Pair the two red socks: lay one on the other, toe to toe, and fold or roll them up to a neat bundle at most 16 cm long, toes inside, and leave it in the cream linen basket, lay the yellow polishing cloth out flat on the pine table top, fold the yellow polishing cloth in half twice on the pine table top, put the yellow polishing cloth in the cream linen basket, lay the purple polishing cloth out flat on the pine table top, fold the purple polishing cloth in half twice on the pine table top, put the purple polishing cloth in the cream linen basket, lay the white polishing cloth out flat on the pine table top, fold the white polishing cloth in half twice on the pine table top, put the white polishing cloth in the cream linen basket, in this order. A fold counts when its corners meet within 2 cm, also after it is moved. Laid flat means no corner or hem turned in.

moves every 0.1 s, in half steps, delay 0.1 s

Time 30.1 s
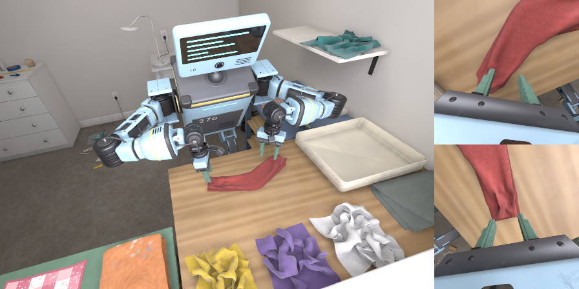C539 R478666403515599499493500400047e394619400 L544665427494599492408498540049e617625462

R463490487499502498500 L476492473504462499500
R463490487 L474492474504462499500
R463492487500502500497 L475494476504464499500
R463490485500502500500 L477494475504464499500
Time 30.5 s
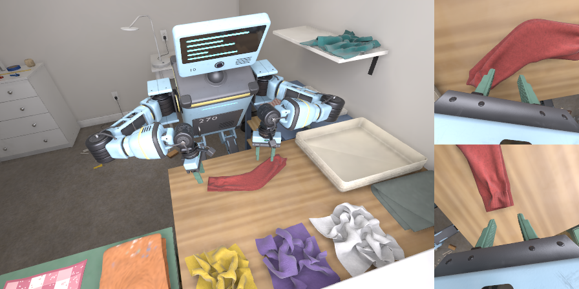C539 R470664401516599499492500400047e385617404 L538663421497600494401498513049e611624453

R465490487 L477492475504464499500
R463490487 L474492474504464499500
R463492487499502498500 L474492474504464501500e472488472
R463492487 L476492473504464501500e475476476
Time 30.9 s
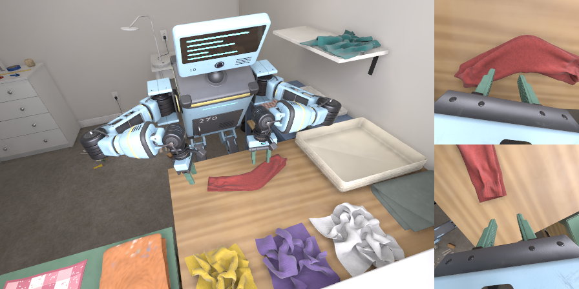C539 R462661398516599499492500400044e378616409 L533662416499600497401499486049e604623446

R465490487 L477492475504464499500e477468477
R472492489 L480494480502470499500e478476481
R479494491500502500500 L486496485502480499500
R488496495 L494496491500490500500
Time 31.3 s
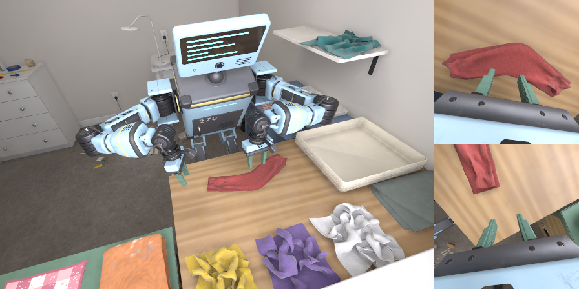C539 R454660395517598498490500400044e371616414 L528660411500600500408500461049e598617441

L497498497500496500500
L500500500
hold
L500504500
L500524500
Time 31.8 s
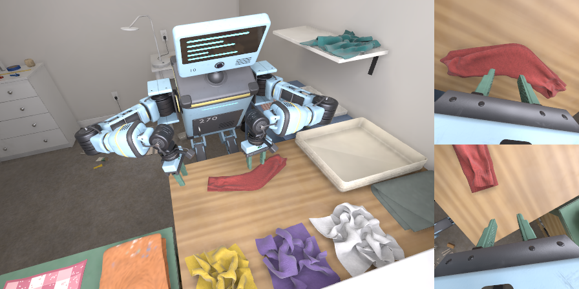C539 R454659395517598498490500400044e370616415 L528660411500600500409500459049e597617440

L501546498
L501564498500498500500
L501570498
L501558498
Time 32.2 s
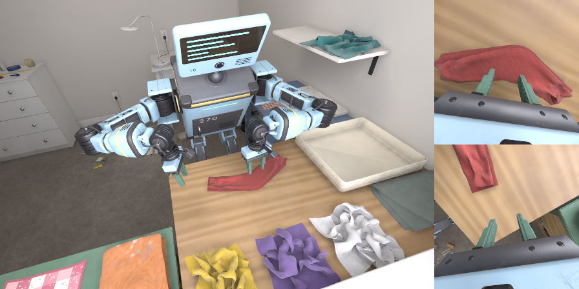C539 R454659395517598498490500400044e370616415 L528671410500600500409500459049e598624441

L499540498
L500520500
hold
hold
